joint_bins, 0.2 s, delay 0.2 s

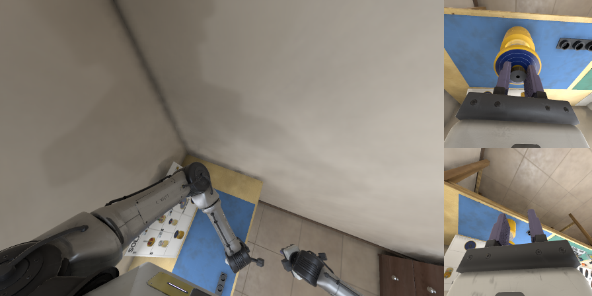R joints 17 62 -84 122 26 -63 -56, 188 -285 209, -1 1 -100, -76 -65 0, 36. L joints 48 -8 -134 94 41 -66 -148, 128 -73 158, -1 -1 -100, -99 13 1, 27. Torso joints 689. Base. Camera 216 21 1014, 39 15 -91, 35 -94 0

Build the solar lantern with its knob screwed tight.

128 128 128 128 128 128 128 97 128 128 128 129 128 128 128 116 128 128 128 128
